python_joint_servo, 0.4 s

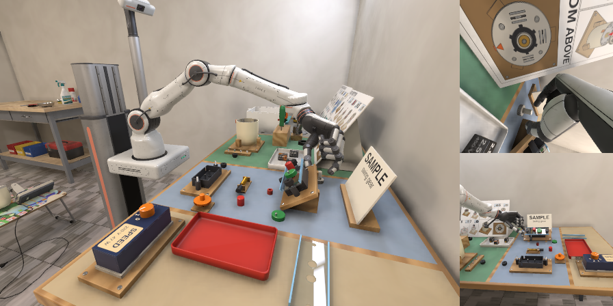R joints -7 50 63 -85 66 17, 844 -113 52, -13 -75 -64, 99 -17 0, 26, tips 22 33 177, 22 99 178, 9 62 106, -14 57 94, -30 55 85. Torso joints 391. Base. Camera 774 -805 340, -31 89 -34, 95 32 -3
arm.servo_j([-0.130, 0.866, 1.098, -1.481, 1.146, 0.293])
arm.gripper.move(0.026)
arm.move_thumb(0.022, 0.033, 0.177)
arm.move_index(0.022, 0.099, 0.178)
arm.move_middle(0.009, 0.062, 0.106)
arm.move_ring(-0.014, 0.057, 0.094)
arm.move_little(-0.030, 0.055, 0.085)
torso.move(0.391)
base.move(0.000, 0.000, 0.000)

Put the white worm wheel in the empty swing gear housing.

arm.servo_j([-0.129, 0.879, 1.109, -1.491, 1.132, 0.322])
arm.move_thumb(0.022, 0.034, 0.177)
arm.move_little(-0.029, 0.055, 0.085)
